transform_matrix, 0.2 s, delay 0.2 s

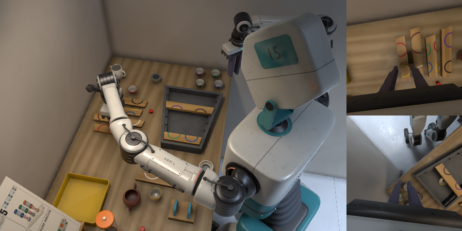R 410 -320 138, 0 0 -100, 33 94 0, 21. L 626 179 52, 0 0 -100, 51 -86 0, 45. Base. Camera -119 640 1159, 43 -46 -78, -74 -67 -1
right matrix: -0.945 0.328 0.005 0.410 0.328 0.945 -0.003 -0.320 -0.005 -0.001 -1.000 0.138; gripper: 0.021
left matrix: 0.858 0.514 -0.002 0.626 0.514 -0.858 -0.003 0.179 -0.003 0.001 -1.000 0.052; gripper: 0.045
base: 0.000 0.000 0.000

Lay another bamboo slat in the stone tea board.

right matrix: -0.944 0.329 0.005 0.410 0.328 0.945 -0.003 -0.320 -0.005 -0.001 -1.000 0.139
left matrix: 0.858 0.514 -0.001 0.627 0.514 -0.858 -0.002 0.180 -0.002 0.002 -1.000 0.032
